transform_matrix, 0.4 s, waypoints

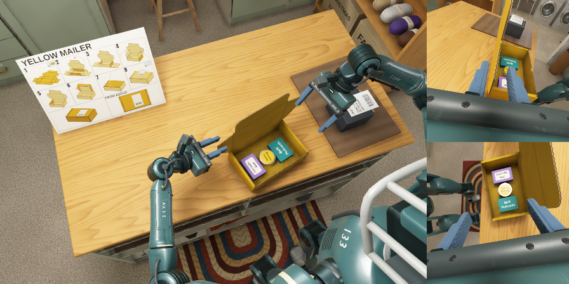R 420 -131 290, 0 49 -87, 100 0 0, 92. L 518 118 197, -1 -94 -35, -100 0 1, 30. Base. Camera 209 344 1139, 32 -21 -92, -55 -84 0
right matrix: 0.001 1.000 0.002 0.420 0.871 -0.001 0.491 -0.131 0.491 0.001 -0.871 0.290; gripper: 0.092
left matrix: 0.012 -1.000 -0.009 0.518 -0.347 0.004 -0.938 0.118 0.938 0.015 -0.347 0.197; gripper: 0.030
base: 0.000 0.000 0.000

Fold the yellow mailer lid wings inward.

right matrix: 0.002 1.000 -0.004 0.519 0.668 0.002 0.744 -0.175 0.744 -0.004 -0.668 0.295
left matrix: 0.012 -1.000 -0.008 0.518 -0.347 0.004 -0.938 0.093 0.938 0.014 -0.347 0.197
